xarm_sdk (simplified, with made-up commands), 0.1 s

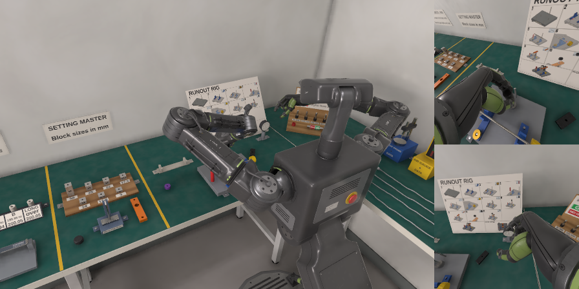R 501 -229 201, 17 62 -76, 96 -27 0, 33, tips 15 14 124, 15 80 126, 6 43 74, -10 40 66, -21 39 59. L 470 74 135, 30 -34 -89, -70 -71 3, 16, tips 15 -29 124, 24 -58 126, 6 -61 125, -10 -43 56, -22 -41 51. Base. Camera -450 653 882, 71 -41 -57, -49 -87 2
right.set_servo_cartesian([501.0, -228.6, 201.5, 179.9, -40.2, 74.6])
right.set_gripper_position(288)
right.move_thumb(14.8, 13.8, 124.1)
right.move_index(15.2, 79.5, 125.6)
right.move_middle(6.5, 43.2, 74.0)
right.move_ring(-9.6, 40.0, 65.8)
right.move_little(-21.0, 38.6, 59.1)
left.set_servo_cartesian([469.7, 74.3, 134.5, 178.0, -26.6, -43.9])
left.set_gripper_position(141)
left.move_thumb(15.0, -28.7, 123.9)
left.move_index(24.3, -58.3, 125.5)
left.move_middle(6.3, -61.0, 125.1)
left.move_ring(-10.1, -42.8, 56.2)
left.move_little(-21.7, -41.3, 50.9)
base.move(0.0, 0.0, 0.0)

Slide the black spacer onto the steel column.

right.set_servo_cartesian([501.2, -228.5, 201.4, 179.9, -40.2, 74.6])
right.set_gripper_position(291)
right.move_thumb(14.7, 13.9, 124.1)
right.move_index(15.2, 79.9, 125.5)
right.move_middle(6.5, 43.3, 74.1)
right.move_ring(-9.7, 39.9, 65.8)
right.move_little(-20.7, 38.6, 59.1)
left.set_servo_cartesian([470.2, 74.6, 121.0, 178.0, -26.6, -43.9])
left.set_gripper_position(8)
left.move_thumb(16.8, -45.0, 118.7)
left.move_index(21.9, -47.6, 121.7)
left.move_middle(5.8, -53.8, 122.1)
left.move_ring(-10.4, -42.3, 56.0)
left.move_little(-21.0, -40.5, 51.4)
base.move(0.1, 0.1, 0.0)
